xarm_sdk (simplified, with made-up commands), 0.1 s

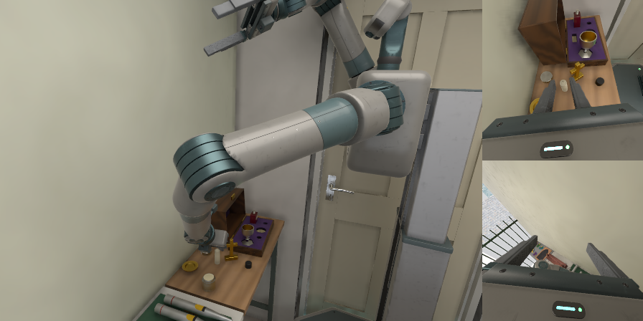R 450 354 776, 49 76 -42, 59 -65 -48, 128. L 521 228 84, 18 -68 -71, -97 -25 0, 36. Camera 83 956 661, 41 -87 -28, -90 -43 3
right.set_servo_cartesian([450.3, 353.5, 776.0, -131.6, -50.4, 1.4])
right.set_gripper_position(850)
left.set_servo_cartesian([521.2, 227.5, 84.4, -179.6, -45.0, -75.9])
left.set_gripper_position(241)

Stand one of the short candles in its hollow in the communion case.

right.set_servo_cartesian([450.4, 353.5, 775.9, -131.6, -50.4, 1.4])
left.set_servo_cartesian([523.3, 217.5, 55.3, -179.6, -45.0, -75.8])
